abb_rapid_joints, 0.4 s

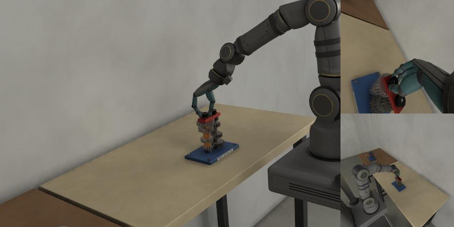R joints 8 -2 17 123 26 27 -39, 448 105 154, -2 -1 -100, 89 46 -2, 16, tips 12 25 104, 21 54 105, 4 53 105. Torso joints 541. Base. Camera -443 1202 624, 66 -69 -31, -74 -66 -11
MoveAbsJ [8.3,-2.4,16.7,123.3,26.3,27.1,-38.8], vmax, fine, tool0;
g_MoveTo 16.0;
Set_thumb [11.8,24.7,104.2];
Set_index [20.6,53.7,105.1];
Set_middle [3.8,52.8,105.0];
Set_torso [540.5];
Set_base [0.0,0.0,0.0];

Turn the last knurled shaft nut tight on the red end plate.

MoveAbsJ [15.5,-3.6,35.6,124.1,-30.1,29.9,51.7], vmax, fine, tool0;
g_MoveTo 1.2;
Set_thumb [16.3,50.9,93.3];
Set_index [18.1,41.9,101.4];
Set_middle [4.1,40.2,99.3];
Set_base [-0.1,-0.1,0.0];
